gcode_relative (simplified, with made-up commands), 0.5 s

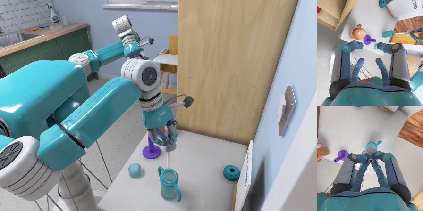R 562 -168 255, 28 6 -96, -53 -82 -20, 8, tips 0 -11 123, 13 0 123, 0 11 123, -9 0 123. L 402 180 299, 46 -44 -77, 76 -25 60, 46, tips 0 29 123, 30 0 123, 0 -30 123, -29 0 123. Base. Camera 630 -585 657, -17 81 -56, 98 19 -3

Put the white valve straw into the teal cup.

T1 G91 G1 X2.9 Y-5.1 Z-6.5 A0.0 B-0.1 C-1.0 S0.0
T1 M100 (middle) 1.0 -0.2 -0.6
T2 G91 G1 X0.0 Y0.0 Z0.0 A0.0 B0.0 C0.0 S45.9
